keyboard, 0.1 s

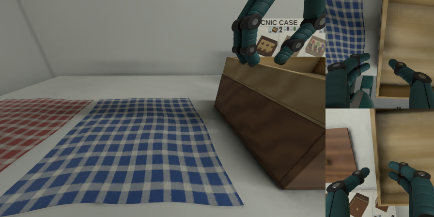R 409 19 211, 1 100 0, -100 1 -1, 38, tips 0 -29 145, 12 26 146, -12 26 147. L 173 19 211, 1 100 0, 100 -1 3, 37, tips 0 27 145, 12 -28 146, -12 -28 146. Base. Head 0 30. Camera 988, 0 50 87, 100 0 0

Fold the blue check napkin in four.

R> a18 r5 w1 e3 z4 L> a15 r5 w1 q3 z5 index 0 1 0
